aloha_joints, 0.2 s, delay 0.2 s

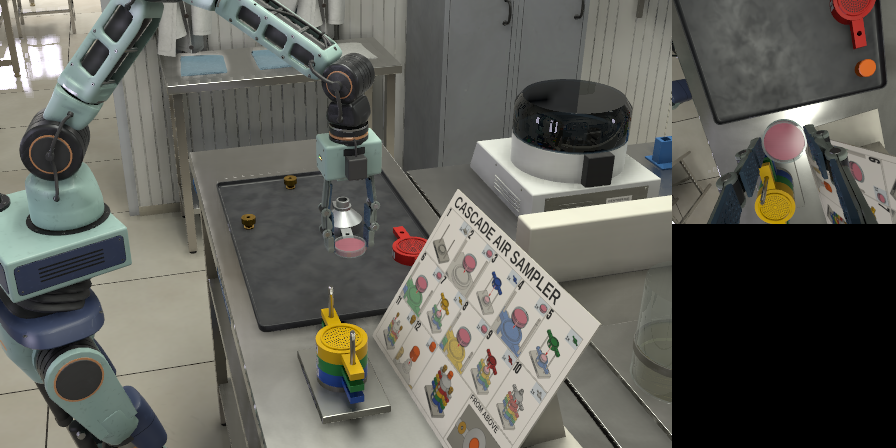R joints 30 32 -28 90 17 62 48, 376 -398 181, 0 1 -100, 94 -33 0, 56. Torso joints 413. Base. Camera -413 -1474 910, 51 72 -47, 81 -58 -1
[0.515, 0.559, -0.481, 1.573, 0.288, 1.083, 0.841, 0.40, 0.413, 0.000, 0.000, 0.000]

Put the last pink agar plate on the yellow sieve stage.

[0.711, 0.616, -0.498, 1.452, 0.316, 1.156, 0.678, 0.39, 0.413, 0.000, 0.000, 0.000]
